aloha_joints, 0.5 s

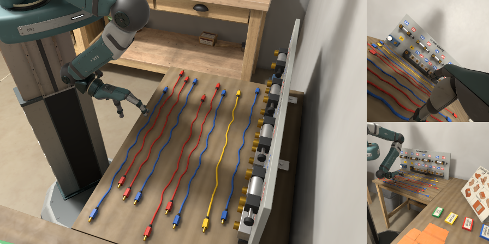R joints -36 98 132 -115 3, 278 180 108, 37 30 -88, 73 49 48, 96, tips 15 -12 123, 21 106 124, 4 106 125. Torso joints 943. Base. Camera 1047 -122 874, -59 39 -71, 55 83 0
[-0.628, 1.705, 2.305, -2.009, 0.044, 1.00, 0.015, -0.012, 0.123, 0.021, 0.106, 0.124, 0.004, 0.106, 0.125, 0.943, 0.000, 0.000, 0.000]

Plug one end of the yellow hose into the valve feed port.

[-0.631, 1.705, 2.305, -2.010, 0.045, 1.00, 0.015, -0.012, 0.123, 0.021, 0.106, 0.124, 0.004, 0.106, 0.125, 0.943, 0.013, 0.001, 0.199]
